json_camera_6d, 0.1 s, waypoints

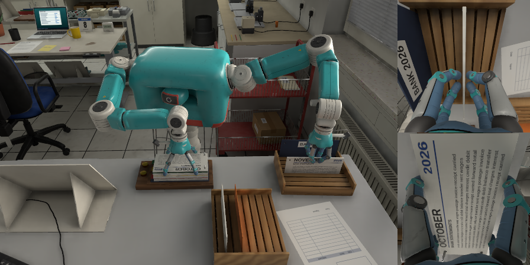R -69 125 1171, 2 83 56, 70 -41 58, 126, tips 0 -81 117, 82 0 117, 0 81 117, -83 0 116. L 439 97 1114, 3 82 57, 67 41 -62, 18, tips 0 15 123, 15 0 123, 0 -16 123, -16 0 123. Base. Camera 1583, -2 -82 -57
{"right": {"position": [-0.069, 0.125, 1.171], "rotation": [-0.709, -0.378, 0.595, 0.705, -0.409, 0.580], "gripper": 0.126, "thumb": [0.000, -0.081, 0.117], "index": [0.082, 0.000, 0.117], "middle": [0.000, 0.081, 0.117], "ring": [-0.083, 0.000, 0.116]}, "left": {"position": [0.439, 0.097, 1.114], "rotation": [0.740, -0.399, 0.541, 0.672, 0.408, -0.618], "gripper": 0.018, "thumb": [0.000, 0.015, 0.123], "index": [0.015, 0.000, 0.123], "middle": [0.000, -0.016, 0.123], "ring": [-0.016, 0.000, 0.123]}, "base": [0.000, 0.000, 0.000]}

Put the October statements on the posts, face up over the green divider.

{"right": {"position": [-0.069, 0.126, 1.171], "rotation": [-0.709, -0.377, 0.596, 0.704, -0.409, 0.580], "gripper": 0.126, "thumb": [0.000, -0.071, 0.123], "index": [0.066, -0.002, 0.124], "middle": [0.000, 0.072, 0.122], "ring": [-0.070, -0.002, 0.121]}, "left": {"position": [0.439, 0.096, 1.113], "rotation": [0.742, -0.398, 0.539, 0.670, 0.410, -0.619], "gripper": 0.018, "thumb": [0.000, 0.015, 0.123], "index": [0.016, 0.000, 0.123], "middle": [0.000, -0.016, 0.123], "ring": [-0.015, 0.000, 0.123]}, "base": [0.000, 0.000, 0.000]}
